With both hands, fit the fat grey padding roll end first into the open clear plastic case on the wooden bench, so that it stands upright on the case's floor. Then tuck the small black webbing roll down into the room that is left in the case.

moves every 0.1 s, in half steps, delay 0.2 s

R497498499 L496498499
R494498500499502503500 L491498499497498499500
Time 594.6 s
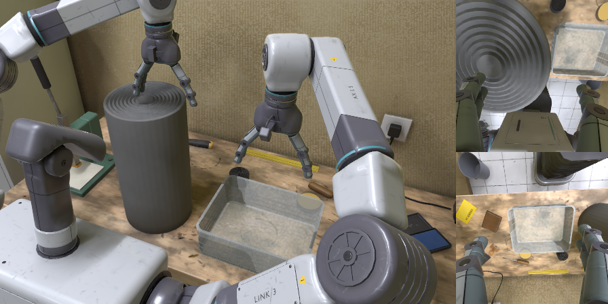C537 R526627407500600500407500538126t500425646i512574647m488574647e542592317 L464614456500600500593500463126t500575645i512426647m488426647e378586429

R489500504498504505500 L483496500497494497500e486508515
R482502508496508508500 L468494505492488494500e471516525
R474504511494512513500 L452492508486480490500e453518529
R467506516491516518500e507500532 L442492510483474489500
R464508519488520521500e518508540 L436490510481472488500
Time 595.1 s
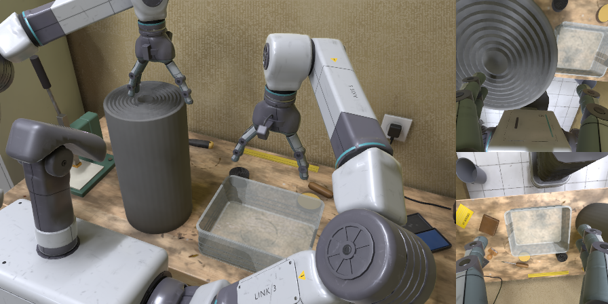C537 R523628408495600498409496542126t500425646i512574647m488574647e542591318 L460614457503600495595496469126t500575645i512426647m488426647e374587432

R464512519489522523500e518510540 L434490510480472486500
R465512521490522525500e512506536 L432490511478470486500e426534526
R463510521489522523500e506502534 L432490511479470488500e429540527
R464512523489522523500e511508537 L432492511479472488500
R464512525490522525500e521518537 L431492509480472486500
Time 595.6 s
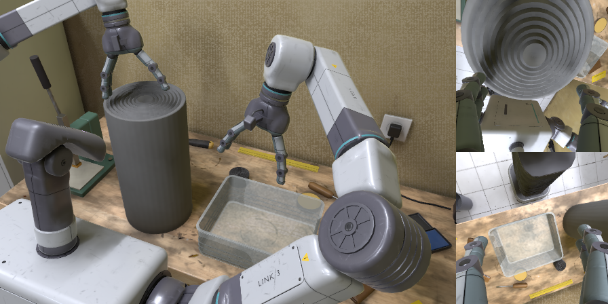C537 R514631413474596491420484559126t500425646i512574647m488574647e545592326 L444612459518596481598481497126t500575645i512426647m488426647e355593437

R466512524490520525500e523520536 L435490508480470486500e432544511
R469514526488522525500e516516533 L433488508480470486500e432550513
R469514528489522523500e511510530 L434492510479472488500e438546505
R472512529489522523500 L434494510479472488500e439548500
R472512529490522525500 L433496508479470488500e439554500
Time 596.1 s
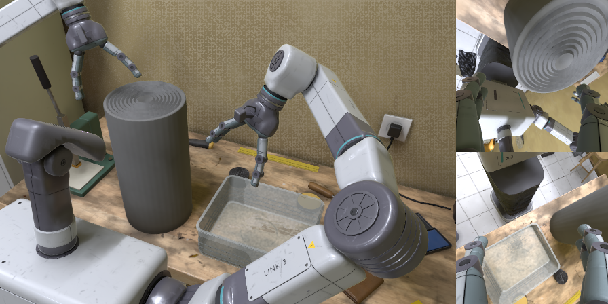C537 R504635422450586488440476577126t500425646i512574647m488574647e549596335 L425610463538587470591470530126t500575645i512426647m488426647e331606439

R474516530490522525500 L433500508478470486500
R477514531490522525500 L435500508480472486500
R480514534490522525500 L435508508480472486500
R483514536489522523500 L437516507481470488500e443566484
R487514536489520523500 L445528506479470488500
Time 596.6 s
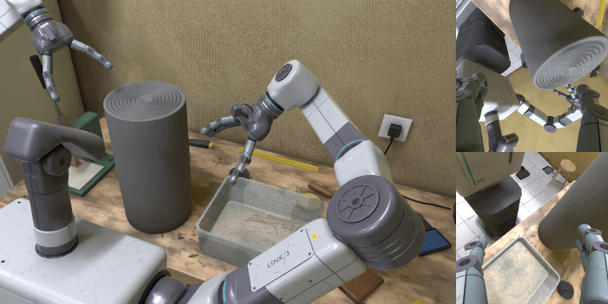C537 R498638430432573491461474588126t500425646i512574647m488574647e552599340 L409610465556577467577468556126t500575645i512426647m488426647e317618437

R490514539489522523500 L453540506479472488500
R493514541490522525500 L467550503480472486500
R492512539490522525500 L483558500480470486500
R492512537490522525500 L497560497481470488500
R490512537489522523500 L507562495479470488500
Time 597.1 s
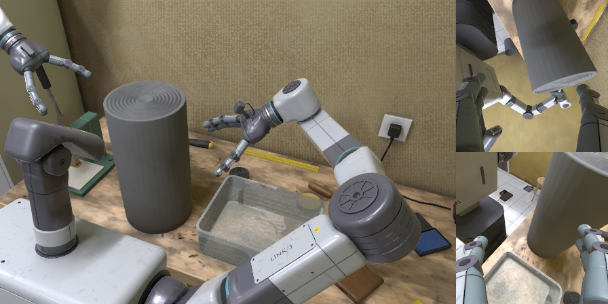C537 R494642441417556499484478596126t500425646i512574647m488574647e554603346 L398620468573563472554473580126t500575645i512426647m488426647e302636430

R487512534489522523500 L515558495481472488500
R482510534489522523500 L521558495481472488500
R477508531490522525500 L530554494480472486500
R474506528490522525500 L536548494480472486500
R471506521491520522500 L540540494481472488500
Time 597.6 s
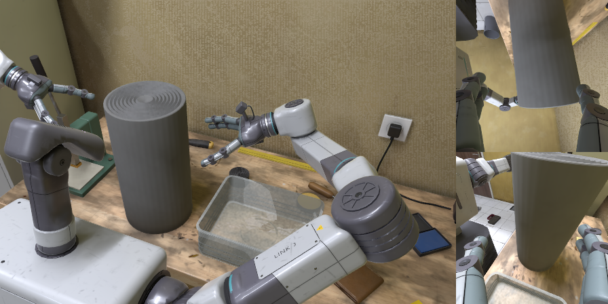C537 R490645452408538511507488599126t500425646i512574647m488574647e557608350 L401637468585549483527485595126t500575645i512426647m488426647e293653420

R471504514491518518500 L544532493482474489500
R475500509493514515500 L539522495486478490500
R482498504495510510500 L528512495491486493500
R490500501498508507500 L516504497494492496500
R495498498
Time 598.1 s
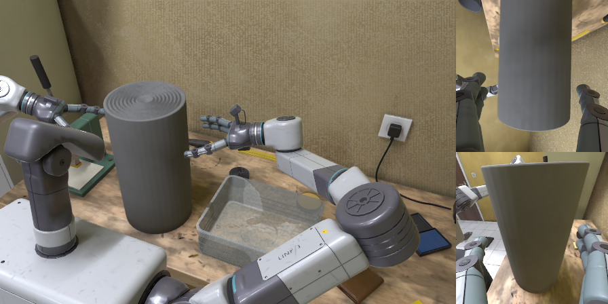C537 R482646457406522524524499597126t500425646i512574647m488574647e560613352 L412646467593538497504499600126t500575645i512426647m488426647e290660413

hold
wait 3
L501496496
R501494496 L502494495
R500494494
L501496496
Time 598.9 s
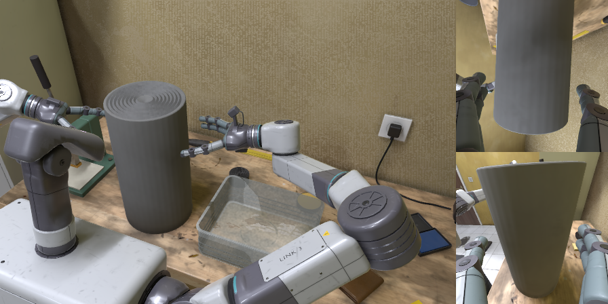C537 R481646457406521526526500596126t500425646i512574647m488574647e561614351 L413646467593537498502500600126t500575645i512426647m488426647e290660413

hold
hold
R492498503 L512498498
R483500506 L527500499
R468500511 L544500499
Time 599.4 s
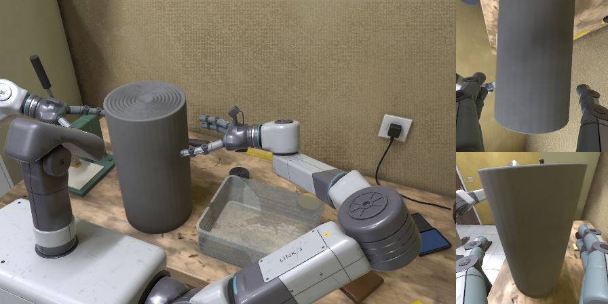C537 R481646457406521526526500597126t500425646i512574647m488574647e560614351 L414646467593537498502500600126t500575645i512426647m488426647e290660414

R458500513498500501500 L552500499501498502500
R455500509 L554498496
R458498506 L546498492
R459498504 L544496491
R459496504 L542496492
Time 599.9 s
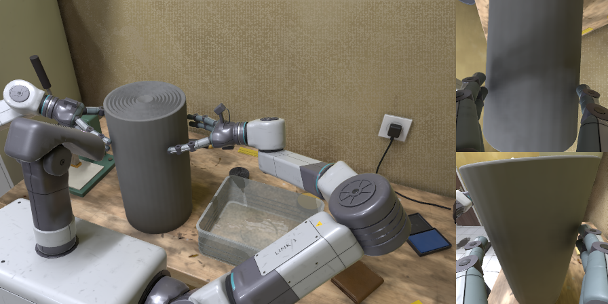C537 R472647461406521525526501597126t500425646i512574647m488574647e558612356 L425647467592538499502500600126t500575645i512426647m488426647e293654421

R463498502 L537498491
R468496500 L533496493t500497501e515476520
R478486499t500502501i500498501m500497501 L521486495t500496502e514478516
R488470496i500497501 L511470494t500494503m500502501e510478511
R492452494i500496502m500494503 L506454494t500493503m500503501
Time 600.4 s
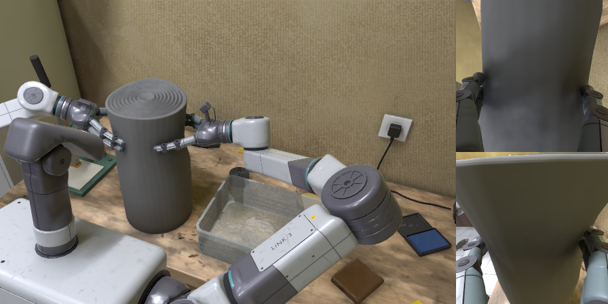C537 R464646462406521526527501596126t500423645i512577645m488578645e556611360 L434646466593538499501500600126t500579644i512426647m488424646e297649427

R494432494t500503501i500495502 L508434493
R497412492m500493503 L510414492t500493503
R504398492t500503501i500495502m500492503 L514400491502504499500t500493503m500503501
R514394487t500503501i500495502m500492503 L524396485t500493503
R527394480503500501500i500495502m500492503 L538396482500504500500t500493503e541432528
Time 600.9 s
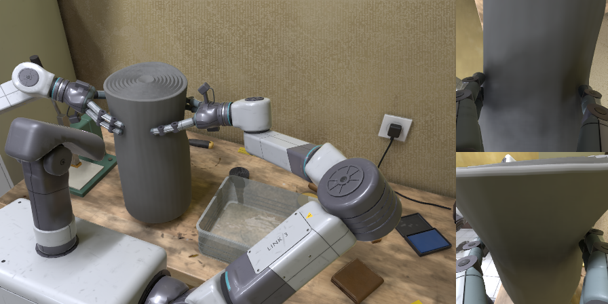C537 R464631462406521526527501596126t500424645i512576646m488577645e553606357 L435631466593538500500500600126t500577645i512426646m488425646e299643429

R548404473t500503502 L559404475500506500500e553422530
R566424464500502500500m500492503e483470451 L575424467502508499500e559426530
R582448457500504500500i500496502e482468441 L593448463501508497500t500494502m500503501e565434535
R591466451502504499500e491480437 L600470459499508498500m500503502e571440534
R595484450503504501500t500503501e504498446 L604486458500510500500
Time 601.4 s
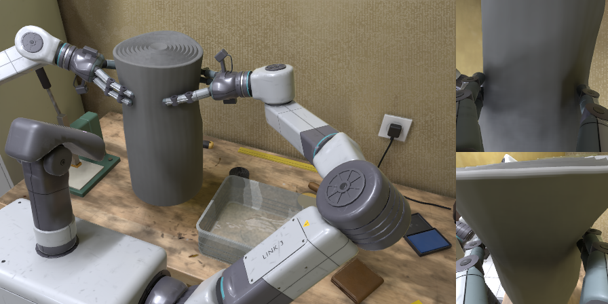C537 R479608456407521530531501595126t500425646i512573647m488574646e548596342 L450608461592538496504500600126t500575646i512426646m488426646e313623437

R596494452500504500500i500497501e508506451 L604496459500510500500
R594498453500504500500e507508453 L606498459501508497500
R594498453502504499500i500498500e505508458 L604498459501508497500
R593496451502504499500e504508463 L602498458499510498500t500496502
R593496451500504500500i500499500e503510467 L602496458499510498500t500497501
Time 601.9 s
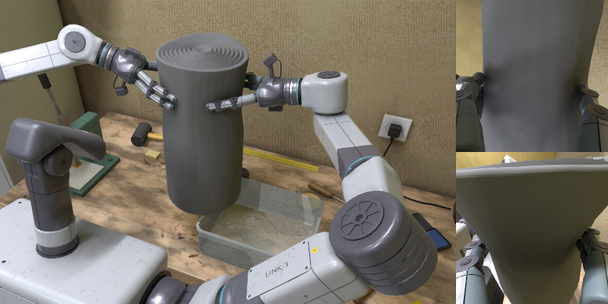C537 R502607445409521535536501593126t500425646i512572647m488574647e550597329 L474607452592538491510500599126t500574646i512426646m488426647e328613443

R593496451500504500500e505510471 L604498458501508497500
R593498451500504500500t500502500e505510477 L604498458502508499500
R589496452501504497500e504510482 L600496459500508500500
R584496456501504497500i500500501e506512487 L595498463499508498500m500503500
R574496462500504500500e508510493 L582498467499508498500t500497501
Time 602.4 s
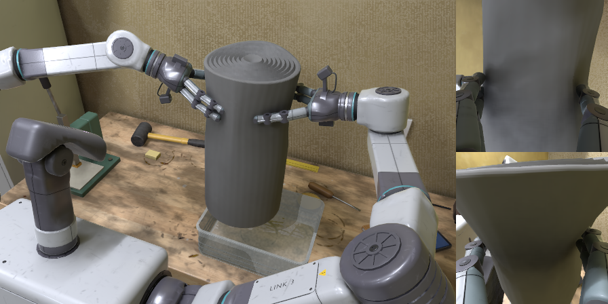C537 R529607433411520541542501591126t500425646i512573647m488574647e551600318 L501607442591539484517500599126t500574646i512426646m488426647e352604447

R560496466500502500500e508508499 L567496473501506497500
R540496475i500499500e506506504 L548494479501504497500t500497502
R524496483502500499500 L533494484t500497502m500501501
R507496491 L516494490
R498494494500498500500t500501501
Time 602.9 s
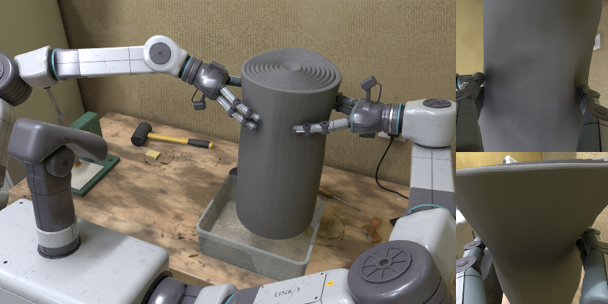C537 R547607425413521545546501589126t500426645i512574647m488574647e552602314 L520608435590538481521500598126t500575645i512426646m488427646e372602447

R492494496m500495502
hold
hold
hold
hold
